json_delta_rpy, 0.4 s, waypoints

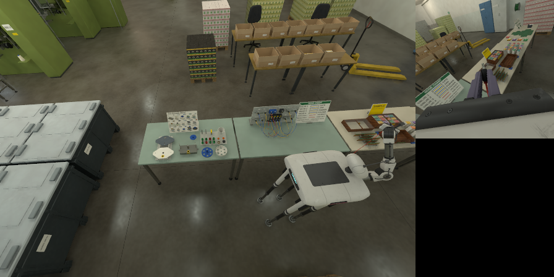R 675 316 674, 77 57 -29, 59 -81 -1, 13. Base. Camera -967 -418 1783, 3 59 -81, 99 -11 -4

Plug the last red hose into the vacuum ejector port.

{"arm": {"position": {"x": -0.8, "y": 0.6, "z": -0.6}, "rotation": {"roll": 0.0, "pitch": 0.0, "yaw": -0.2}, "grip": 0.00}, "base": {"forward": 10.5, "left": -5.4, "turn_left": 4.9}}
